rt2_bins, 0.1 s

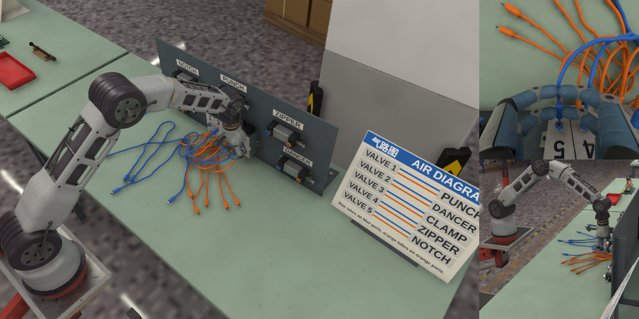R 950 -107 96, 5 0 -100, -1 100 0, 0, tips 19 -8 131, 18 7 130, -18 11 132, -18 -12 132. Base. Camera 278 -740 1089, 50 45 -74, 65 -76 -2

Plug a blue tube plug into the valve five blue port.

0 131 127 128 128 128 128 255 128 128 128 128 128 128 128 128 128 128 128 128 128 128 128
